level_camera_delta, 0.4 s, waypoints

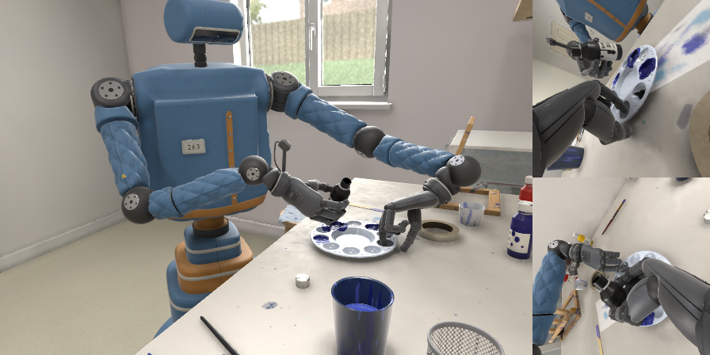R 164 299 852, 81 23 55, 37 52 -77, 36, tips 17 18 124, 26 70 125, 6 71 124, -15 69 121. L 282 383 762, -27 91 -31, 94 19 -27, 13, tips 16 -26 124, 25 -67 125, 6 -44 75, -13 -40 67. Camera 404, -1 27 96, 100 4 0

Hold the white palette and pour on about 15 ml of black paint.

R504500506501500501485t503527494i499483495m500493498r500497499 L500501500500500500501t501501500i500500500m500500500r500500500
